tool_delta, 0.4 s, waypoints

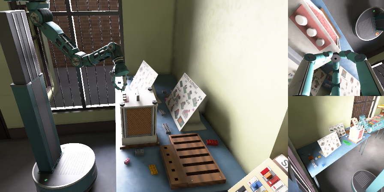R -142 499 1120, 1 100 0, -54 0 84, 21, tips 0 -19 152, 16 9 152, -17 10 152. Base. Camera 1565, 0 44 90, 100 1 0

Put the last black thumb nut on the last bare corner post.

R499501502499500500485t499512494i486494493m515488491 B500500500
